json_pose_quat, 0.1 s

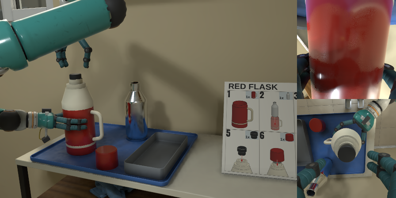R 453 -162 334, -1 1 -100, 0 100 1, 77, tips 0 -48 145, 12 46 146, -12 47 146. L 452 -162 125, 72 -68 -14, 69 73 1, 104, tips 0 61 146, 12 -60 147, -12 -59 147. Base. Camera -357 -781 431, 90 38 -23, 38 -92 -3
{"right": {"position": [0.453, -0.162, 0.334], "rotation": [0.003, 0.002, -1.000, -0.007], "gripper": 0.077, "thumb": [0.000, -0.048, 0.145], "index": [0.012, 0.046, 0.146], "middle": [-0.012, 0.047, 0.146]}, "left": {"position": [0.452, -0.162, 0.125], "rotation": [0.612, 0.283, 0.699, -0.239], "gripper": 0.104, "thumb": [0.000, 0.061, 0.146], "index": [0.012, -0.060, 0.147], "middle": [-0.012, -0.059, 0.147]}, "base": [0.000, 0.000, 0.000]}

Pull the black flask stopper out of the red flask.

{"right": {"position": [0.453, -0.163, 0.321], "gripper": 0.071, "thumb": [0.000, -0.047, 0.145], "index": [0.012, 0.040, 0.146], "middle": [-0.012, 0.042, 0.146]}, "left": {"position": [0.452, -0.161, 0.117], "rotation": [0.609, 0.284, 0.702, -0.236], "gripper": 0.089, "thumb": [0.000, 0.017, 0.142], "index": [0.012, -0.024, 0.146], "middle": [-0.012, -0.024, 0.146]}}
